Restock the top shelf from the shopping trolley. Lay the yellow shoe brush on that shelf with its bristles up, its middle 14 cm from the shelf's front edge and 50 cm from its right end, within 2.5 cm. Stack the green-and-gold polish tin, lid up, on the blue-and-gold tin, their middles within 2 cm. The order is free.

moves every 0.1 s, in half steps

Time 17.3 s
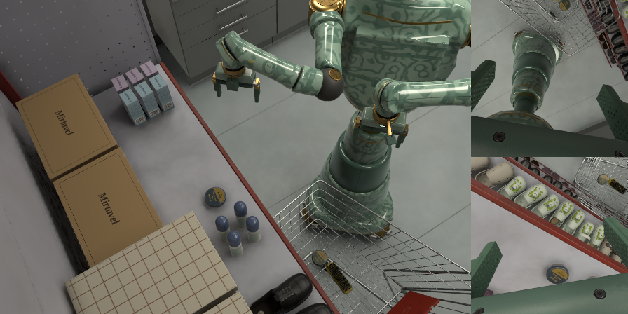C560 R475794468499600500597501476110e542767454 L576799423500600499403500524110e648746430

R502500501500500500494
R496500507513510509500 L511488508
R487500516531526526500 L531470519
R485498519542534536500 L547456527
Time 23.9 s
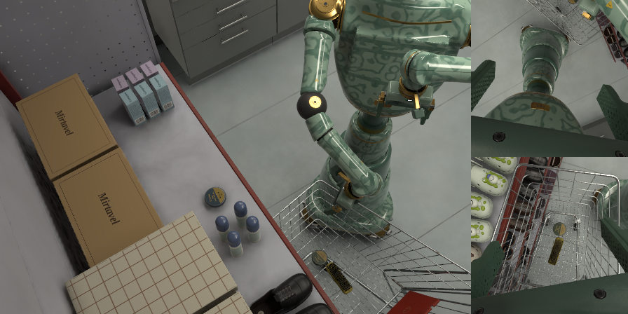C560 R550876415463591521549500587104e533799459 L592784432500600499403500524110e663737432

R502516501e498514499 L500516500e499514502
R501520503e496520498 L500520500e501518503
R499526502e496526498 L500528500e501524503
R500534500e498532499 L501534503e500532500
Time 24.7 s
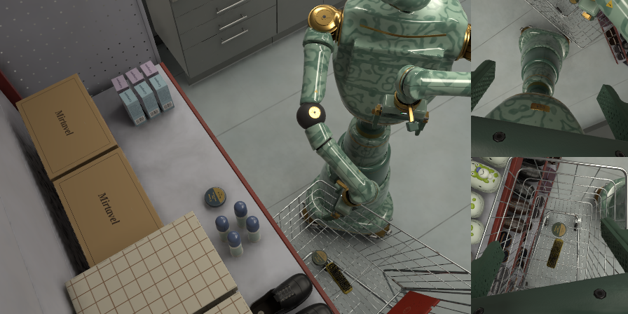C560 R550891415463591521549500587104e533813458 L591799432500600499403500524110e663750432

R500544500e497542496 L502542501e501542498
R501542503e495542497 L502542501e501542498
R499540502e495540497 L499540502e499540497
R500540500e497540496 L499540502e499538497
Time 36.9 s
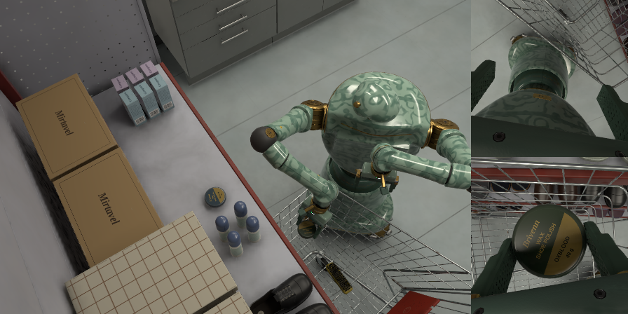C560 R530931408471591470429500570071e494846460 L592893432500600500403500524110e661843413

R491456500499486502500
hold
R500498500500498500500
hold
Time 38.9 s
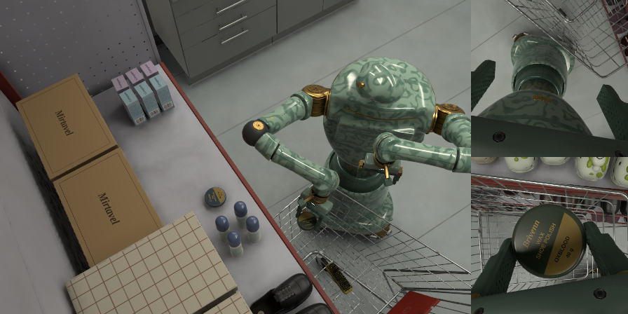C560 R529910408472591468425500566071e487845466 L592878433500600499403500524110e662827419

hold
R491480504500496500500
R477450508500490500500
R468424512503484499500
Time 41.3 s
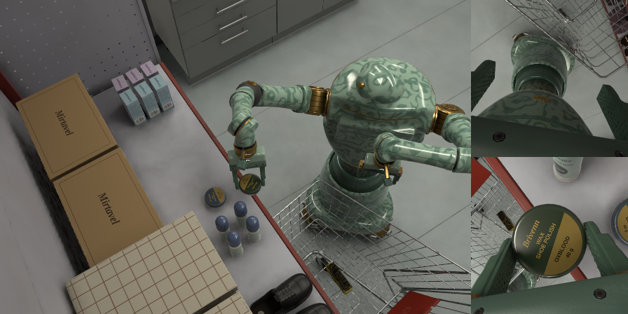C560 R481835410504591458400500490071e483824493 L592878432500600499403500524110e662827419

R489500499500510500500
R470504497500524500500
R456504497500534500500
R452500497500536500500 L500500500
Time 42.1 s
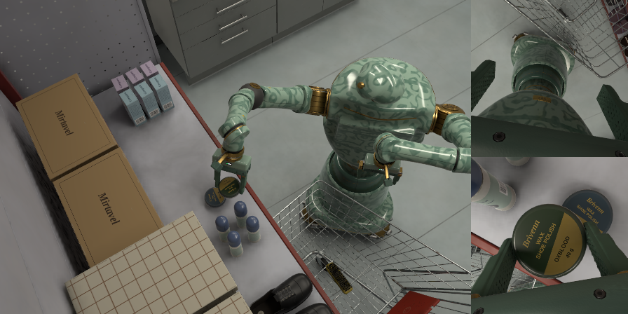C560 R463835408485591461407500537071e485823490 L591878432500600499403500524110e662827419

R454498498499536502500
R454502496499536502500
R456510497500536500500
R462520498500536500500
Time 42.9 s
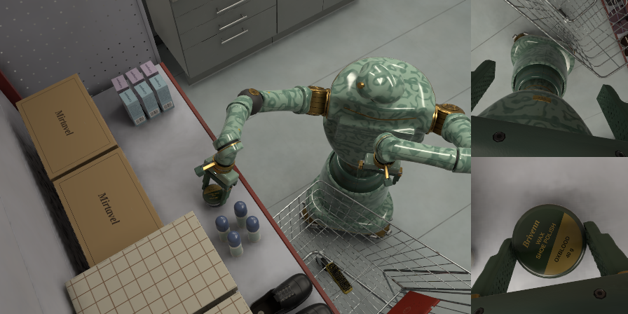C560 R450845408470591470428500570071e483827487 L591878432500600499403500524110e662827419

R502518501
hold
hold
hold
R500506500500500500515
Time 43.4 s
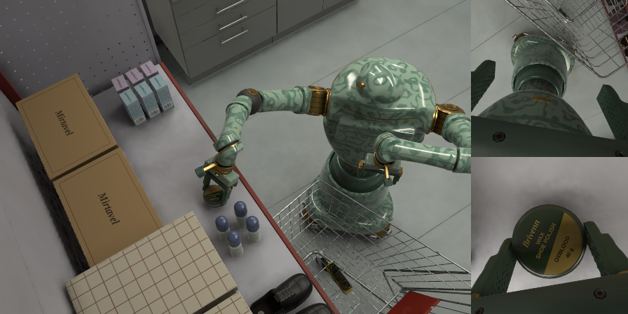C560 R451847408470591470428500570071e482828488 L592878432500600499403500524110e662827419

hold
hold
hold
R504488505
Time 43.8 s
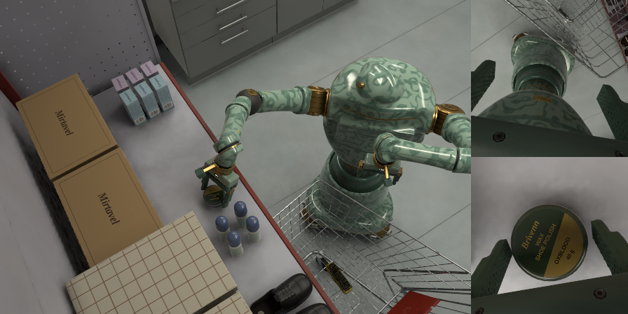C560 R451848408470591470428500570086e482828488 L591878432500600499403500524110e662827419

R512460511501498498500
R527436517501492498500
R559438521504484497500
R590456523506478497494
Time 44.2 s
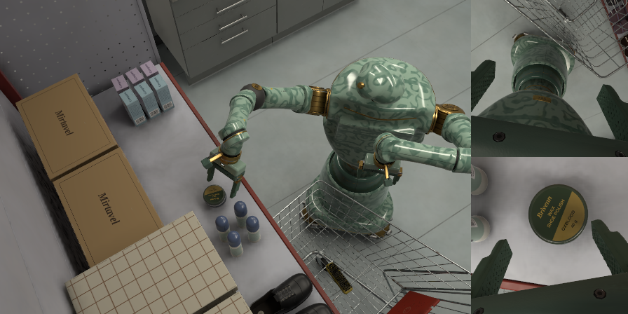C560 R457837411474591469424500565086e486823489 L591878432500600499403500524110e662827419

R605484520506474497500
R609508518505474496500
R606524514507474495500e486514513
R605536511507474495500
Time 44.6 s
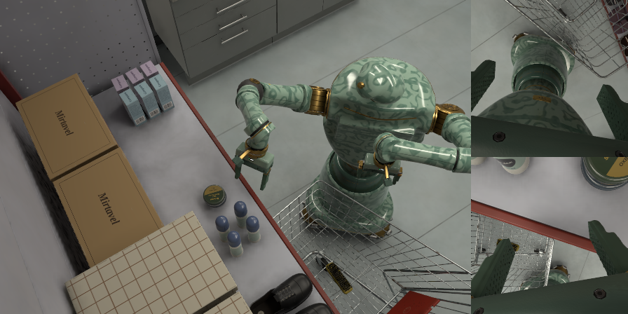C560 R483838414483593469412499547080e485822493 L591878432500600499403500524110e662827419

R604548506507474495500
R600554504506472497500
R595562501506474497500
R590570498509474496500
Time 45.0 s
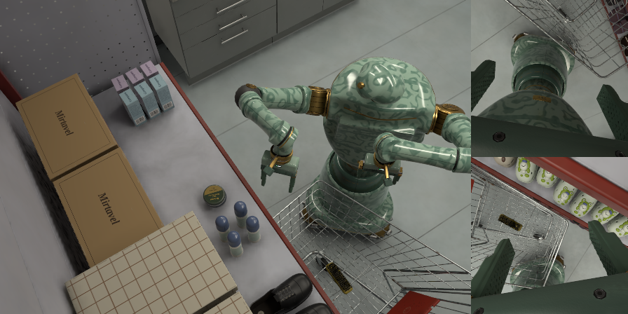C560 R505851414490595471404499528080e482826491 L592878432500600499403500524110e662827419

R583576495509474496500
R575582491506474497500
R567588489506472497500
R562592486508472498500
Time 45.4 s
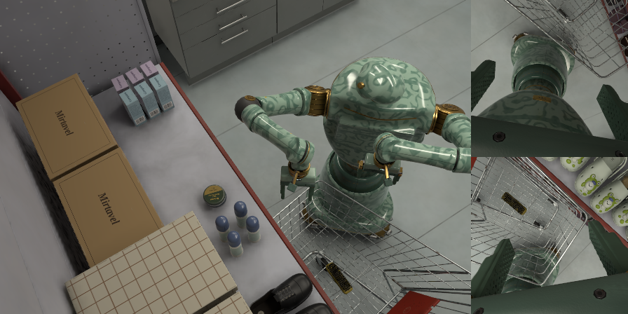C560 R520869412497597475400499508080e482833484 L591878432500600499403500524110e662827419

R557596483508474498500
R547596480505474498500
R540600481505474498500
R535602478507474499500
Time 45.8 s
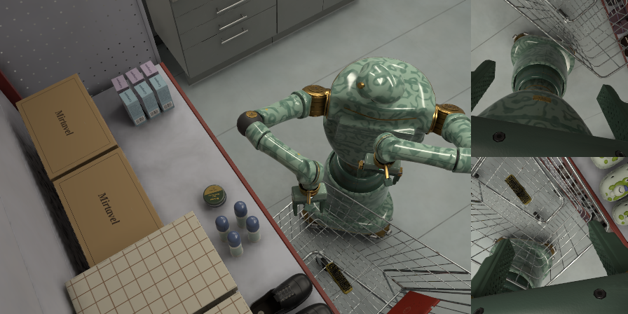C560 R530891408502598481401500489080e483841474 L591878432500600499403500524110e662827419

R528602477506474501500
R527604476506474501500e514544462
R525604475506474501500e519542460
R523602474506474501500
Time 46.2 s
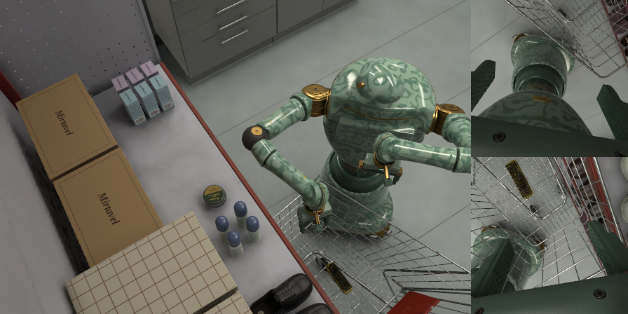C560 R536914402504599487405500469080e487851465 L592878432500600499403500524110e662827419

R525602475506474501500
R530598478504474502500
R535584482504478502500
R536564488504482502500
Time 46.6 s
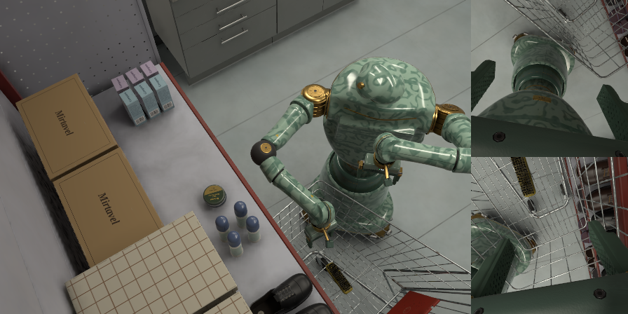C560 R543934398504600492412500452080e494861456 L591878432500600499403500524110e662827419

R522534494
hold
R501500503
hold
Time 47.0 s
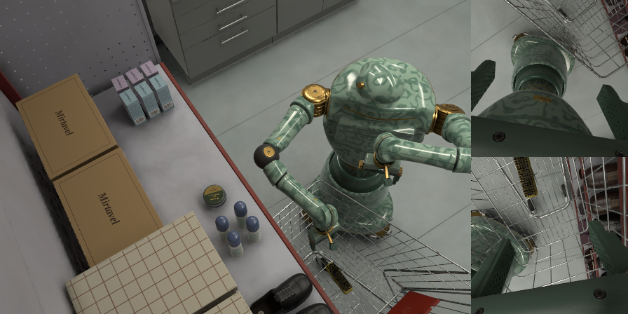C560 R545937397504600492413500450080e496864453 L591878432500600499403500524110e662827419

R500502500
R500512500e496516498 L501512498e500512496
R500530500e492536493 L499530497e498532487
R498546499503498499500e490550490 L499544497e496544482
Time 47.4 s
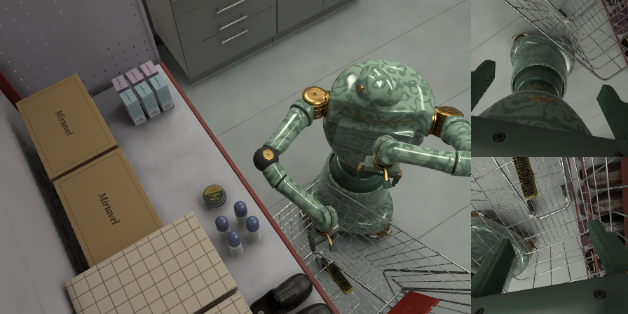C560 R545942397504600493413500450080e495868453 L591883432500600500403500524110e662830418

R498550499e490554490 L501550498e496548482
R500544500500500500500e489552492 L501546503e496544482
R501534503e488546493 L502536505e496538486
R501522503497500501500e486538492 L500524504e497532489
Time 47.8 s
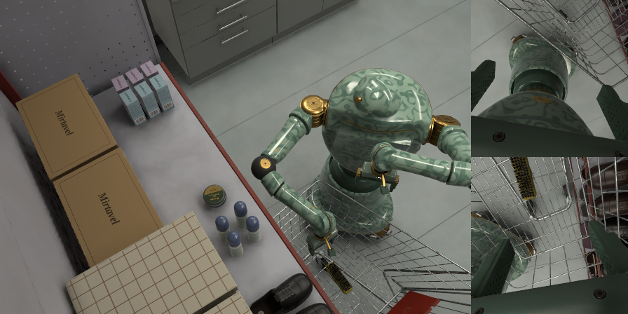C560 R544951397505600493414501450080e493879451 L591892432500600499403500524110e661840414

Re488524496 L502510505e498522495
R500498500
hold
hold
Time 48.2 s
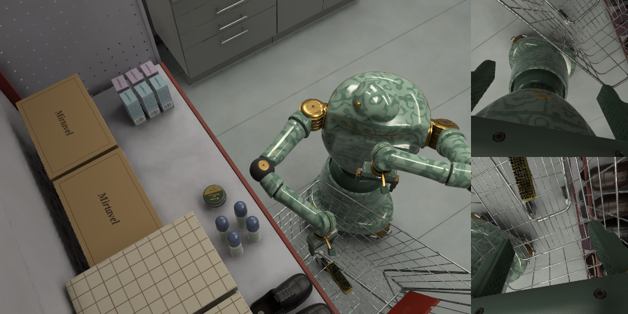C560 R545951397504600492414500450080e491882450 L592892433500600499403500524110e661842413

hold
R517528489
R536552479
R547568473
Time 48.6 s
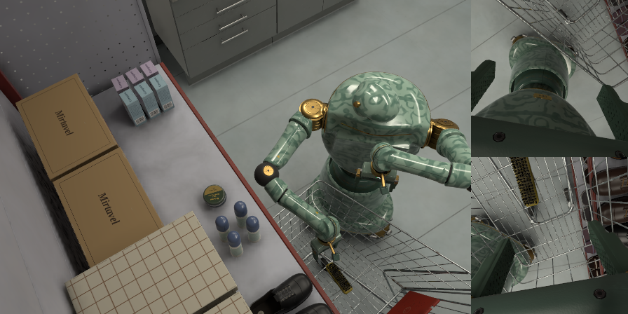C560 R550959394504600493414500450080e495886447 L592893432500600499403500524110e661843413

R551574469
R553578469
R553578469
R554578468498502499500
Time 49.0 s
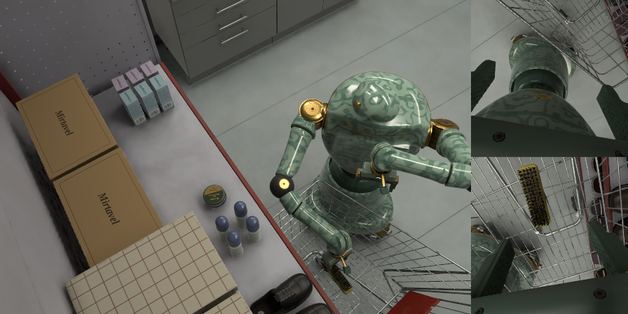C560 R561977386504600493414500450080e509897440 L592893432500600499403500524110e661843413

R554578468
R554578468498500499500
R551578469
R547568473
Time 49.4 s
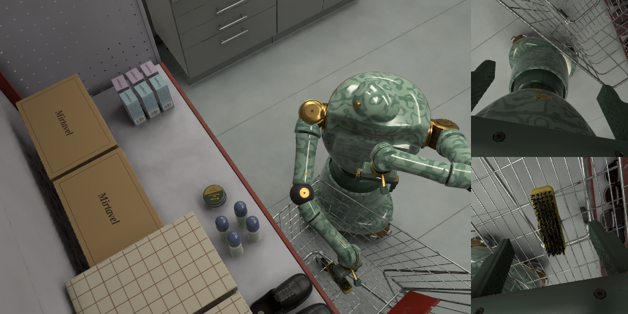C560 R572994379504600493413500450080e528909437 L592893432500600499403500524110e661843413

R539556478
R521532486
R507510495
hold
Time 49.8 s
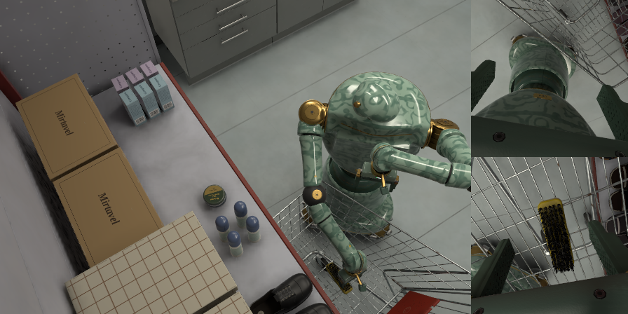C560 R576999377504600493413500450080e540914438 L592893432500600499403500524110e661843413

hold
R487522520500500500494
R474546540
R466558554
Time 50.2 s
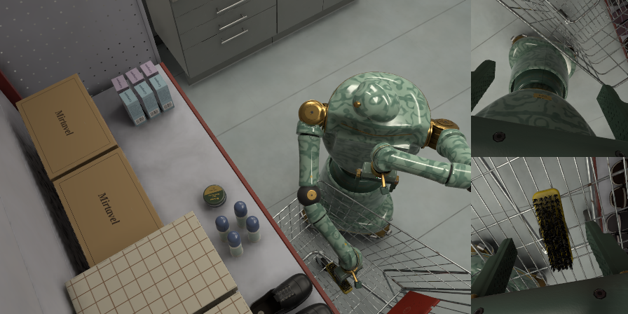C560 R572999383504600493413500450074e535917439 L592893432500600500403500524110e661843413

R463562560
R464570558
R471576550500498500500
R484576530
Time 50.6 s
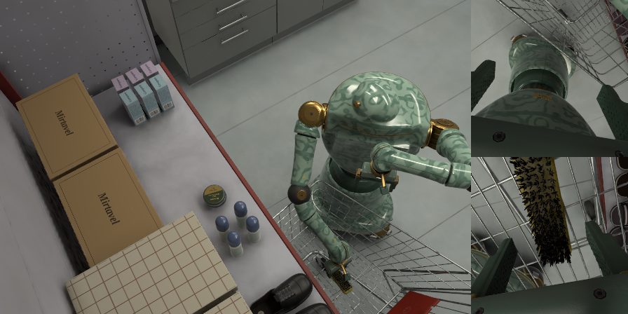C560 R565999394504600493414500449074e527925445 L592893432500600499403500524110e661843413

R493572508
R503556499
R504538497
R501520498
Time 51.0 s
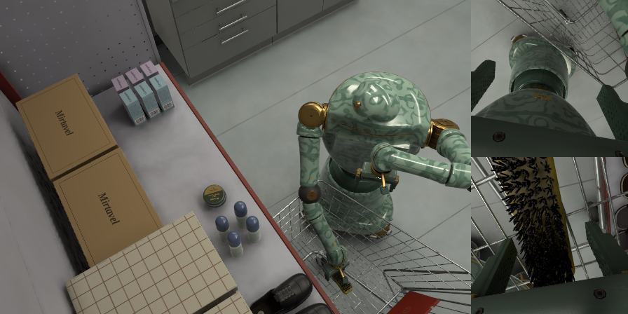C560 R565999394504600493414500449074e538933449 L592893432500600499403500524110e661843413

hold
R498500499
R496500498
hold
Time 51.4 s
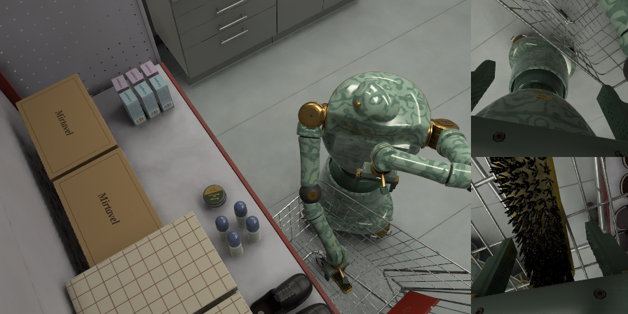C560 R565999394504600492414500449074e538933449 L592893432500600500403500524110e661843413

hold
hold
R501498503500500500506
hold
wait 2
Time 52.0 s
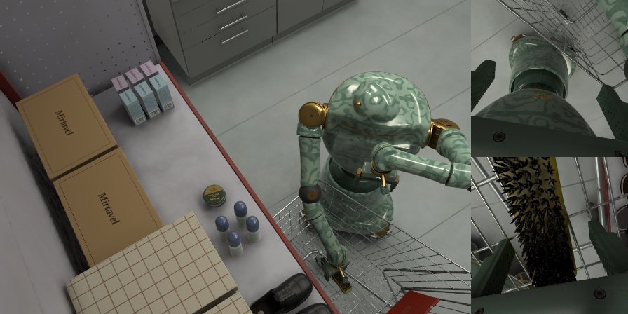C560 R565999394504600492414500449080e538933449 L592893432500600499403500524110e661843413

R498488499
R498452499
R503420495
R513410480
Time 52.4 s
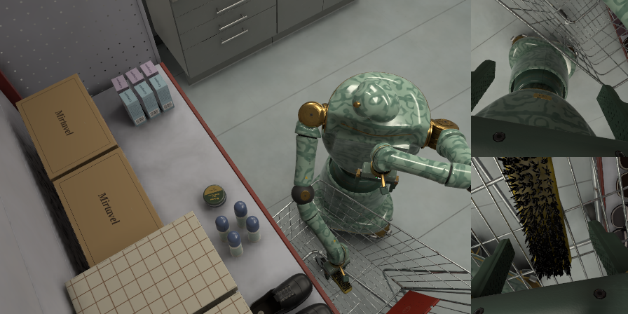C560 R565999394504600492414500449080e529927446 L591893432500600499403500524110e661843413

R527410458
R541416440
R544428435
R539436441
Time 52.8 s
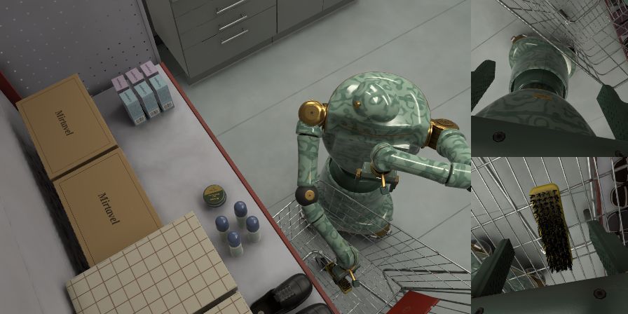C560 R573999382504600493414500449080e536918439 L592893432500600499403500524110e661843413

R530448457
R516470479
hold
hold
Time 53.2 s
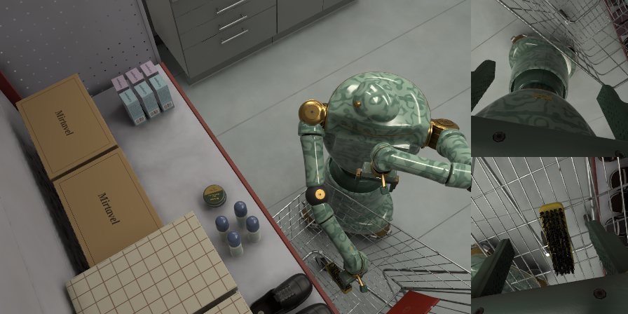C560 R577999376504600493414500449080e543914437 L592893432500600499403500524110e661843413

hold
R487524520500500500494
R473548542
R462558557
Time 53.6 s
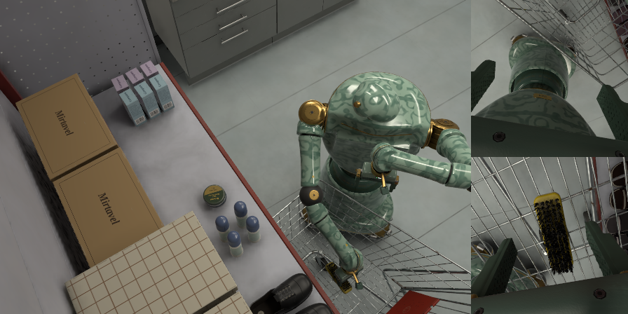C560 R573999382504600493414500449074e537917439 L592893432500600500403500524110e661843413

R459558564
R461566563
R469574554
R480578532
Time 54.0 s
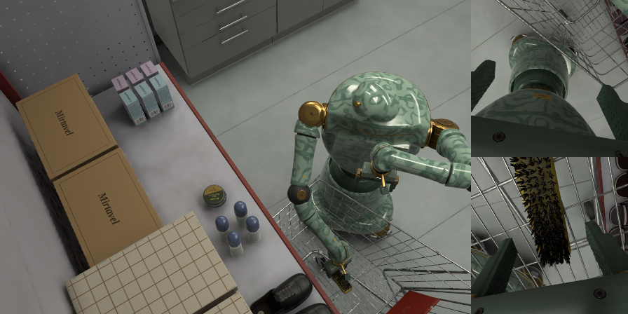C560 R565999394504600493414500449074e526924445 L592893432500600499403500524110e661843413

R493574510
R502558501
R503542499
R501520498
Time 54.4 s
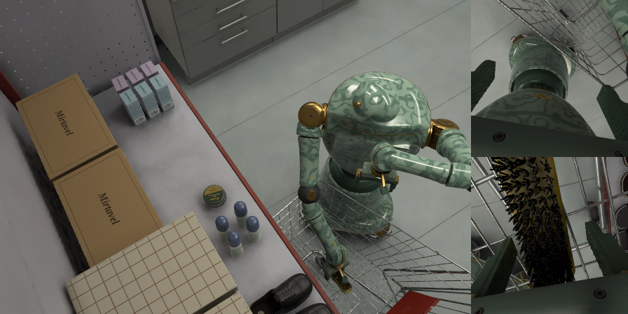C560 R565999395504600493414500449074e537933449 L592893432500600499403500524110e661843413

hold
R500500500
R500500500500500500460
R500500500500500500460
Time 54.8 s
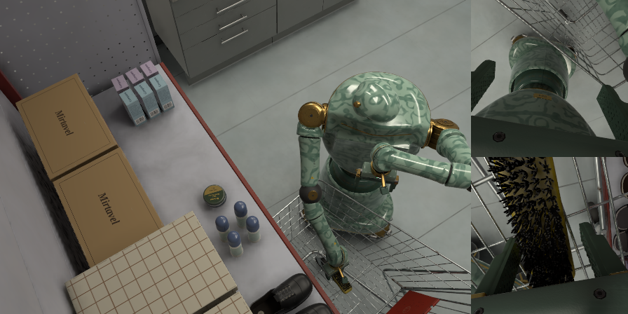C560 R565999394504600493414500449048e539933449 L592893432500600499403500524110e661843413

R502498501500500500460
R502498501500500500490
R500498500500500500490
R500498500500500500490
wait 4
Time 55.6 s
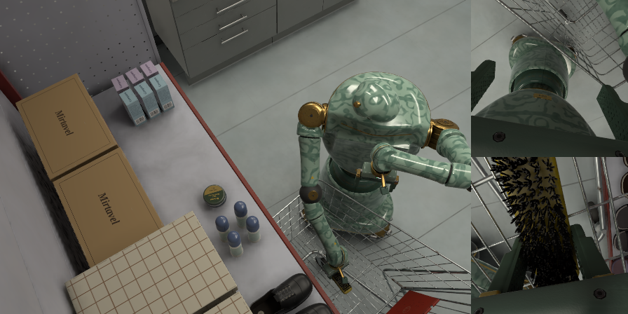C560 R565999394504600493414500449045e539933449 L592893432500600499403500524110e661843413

R499474502
R499446502
R494424503500502500500
R490410506500506500500
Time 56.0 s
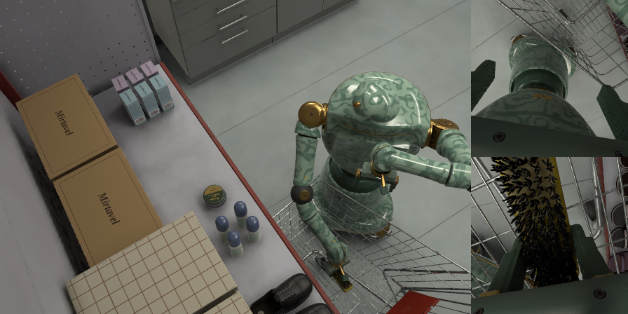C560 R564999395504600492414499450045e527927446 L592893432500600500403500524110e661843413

R482404508501508498500
R474404511501510498500
R466408513500510500500
R460410515502510501500
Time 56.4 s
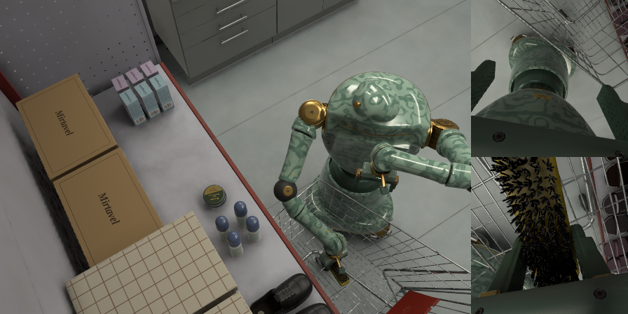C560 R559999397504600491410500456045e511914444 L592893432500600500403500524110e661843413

R456410515502510501500
R453412515500510500500
R456412515500510500500
R457412516502510501500
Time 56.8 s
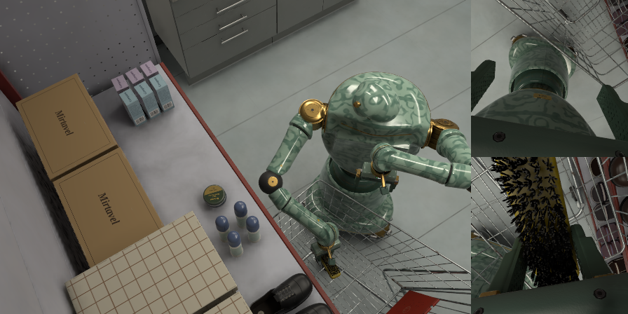C560 R549984400503600491407500463045e497901448 L592893432500600500403500524110e661843413

R465422515503510499500
R472436510502508501500
R484462505500504500500
R496486503500502500500
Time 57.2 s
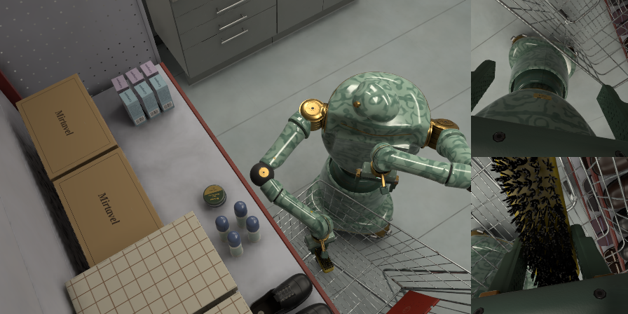C560 R544972402503600492405500468045e491893451 L592893432500600500403500524110e661843413

hold
R500498500
R500496500 L501496503
R500488500e500496504 L501488503e502488505
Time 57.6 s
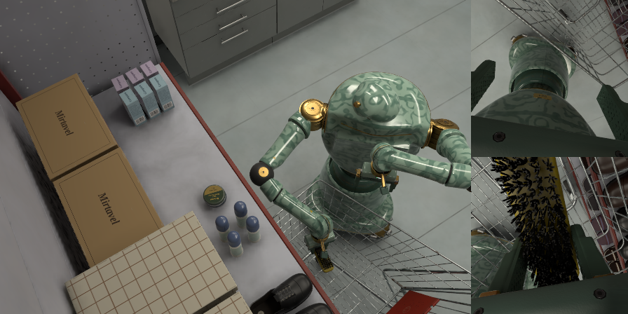C560 R544971402503600492405500468045e491893451 L592893432500600499403500524110e661843413

R500472500e503484511 L500474504e503474511
R499456502e506468515 L502460505497500501500e503460515
R503446504e509458514 L502450505e506452519
R502446501497500501500e507456513 L501444503e505450521
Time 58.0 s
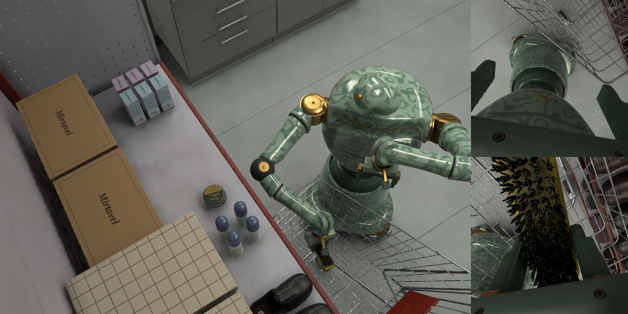C560 R543962402503600492405500468045e492887454 L592884433500600498403500524110e662834416

R500454500e508460511 L500454500e504456518
R500460500500500500500e508464511 L500462500e503460515
R502464501e509466509 L500466500e502462513
R501464503e509464509 L500464500e502462513
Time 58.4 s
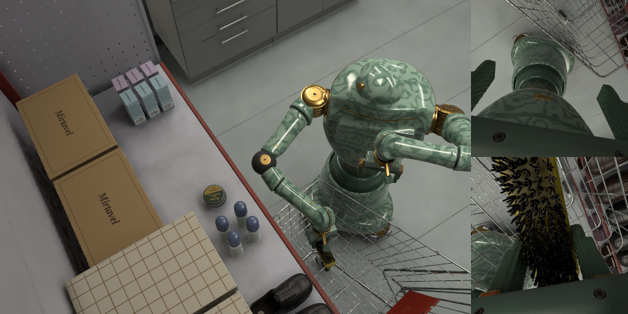C560 R544953402502600491405499468045e494878456 L592875433500600498403500524110e662825420

R499464502e509464509 L500462500e502462513
R500466500e511466508 L500464500500500500500e503462511
R502476501501500498500e514472508 L500476500e502468508
L499492497502500501500e501484503
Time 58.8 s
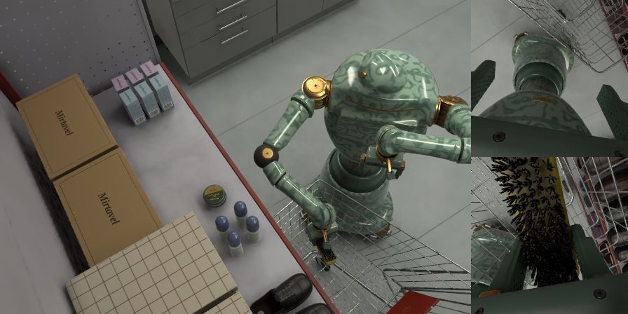C560 R544946402503600492405500468045e496871458 L592868433500600499403500524110e663817422

R500500500500500500500 Le500498500
hold
hold
R499494502
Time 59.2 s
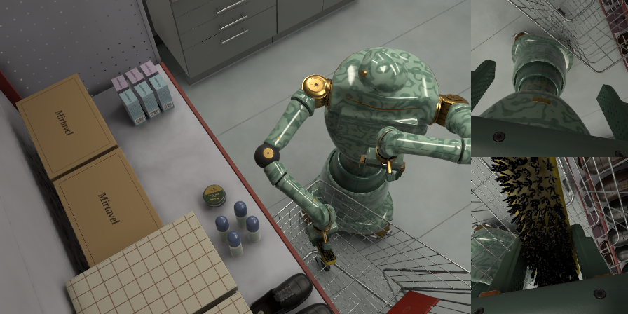C560 R544947402503600492405500468045e497871458 L591868432500600500403500524110e663817422

R496490503
R483468511
R466442520
R462418527
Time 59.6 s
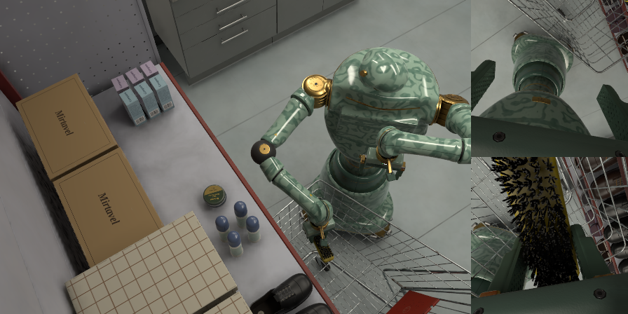C560 R540940404503600491405500468045e492866461 L592868432499600500403500524110e663817422

R469406531500502500500
R474400531
R478398532500502500500
R477398533498502499500
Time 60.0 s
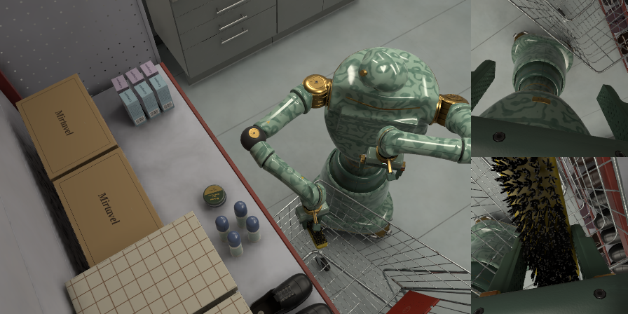C560 R534919411503599490405500469045e484855469 L592868432499600500403500524110e663817422

R478400536498504499500 L501498503
R477400535498504499500
R474400536497506501500
R471402537497506501500
